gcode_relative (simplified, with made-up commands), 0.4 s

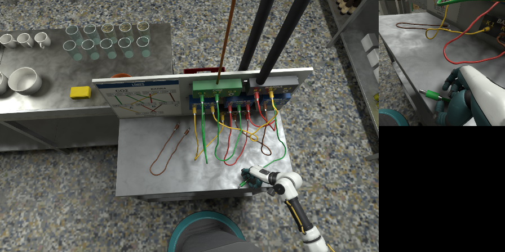R 355 -243 854, -18 44 -88, 93 37 0, 13, tips 17 28 106, 17 67 107, 7 44 74, -10 40 66, -21 39 60. Base. Camera 271 55 2003, 35 -8 -93, -24 -97 -1

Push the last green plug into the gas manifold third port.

G91 G1 X-4.3 Y12.2 Z-16.0 A0.0 B-0.2 C0.4 S12.6
